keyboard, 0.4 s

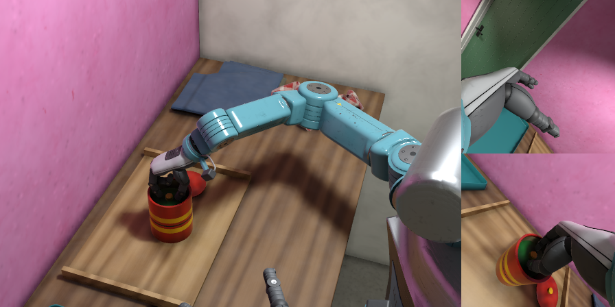R -127 983 988, -3 100 0, -98 -3 18, 15, tips 14 25 124, 15 67 125, 7 44 71. L 7 625 454, -47 5 88, 88 -3 47, 96, tips 15 12 123, 21 -106 124, 4 -106 125. Base. Camera 1906, 1 66 75, 100 -1 0

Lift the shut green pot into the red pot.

R> r1 s3 x2 thumb 2 4 1 index 0 -1 0 middle 0 -1 2
